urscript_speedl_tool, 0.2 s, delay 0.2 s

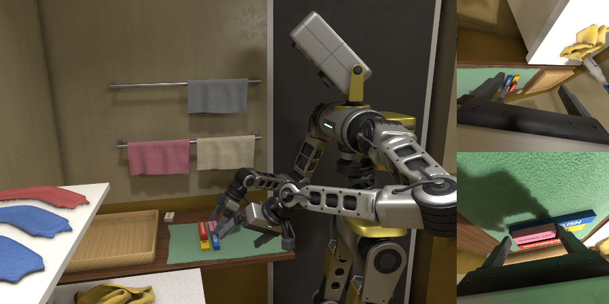R -67 531 1110, -56 82 -11, 18 0 -98, 92. L 20 417 783, -61 70 37, -78 -46 -42, 110. Base. Camera 571, -1 23 97, 100 3 0

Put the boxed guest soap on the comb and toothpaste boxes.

speedl(in_tool([-0.019, 0.001, -0.051, 0.00, 0.05, -0.21]), a=5) # right
rq_move(42) # right
speedl(in_tool([0.000, 0.000, 0.000, 0.00, 0.00, 0.00]), a=5) # left
rq_move(0) # left
set_base([0.000, 0.000, 0.00])
